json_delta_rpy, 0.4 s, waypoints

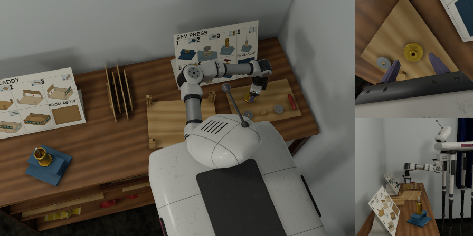R 602 -419 64, -1 0 -100, 83 -56 0, 76. Base. Camera -166 280 1714, 40 -16 -90, -30 -95 4

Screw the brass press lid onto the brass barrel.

{"arm": {"position": {"x": 3.8, "y": 4.6, "z": -40.5}, "rotation": {"roll": -0.1, "pitch": 0.0, "yaw": 0.0}}, "base": {"forward": 0.1, "left": 0.0, "turn_left": 0.0}}
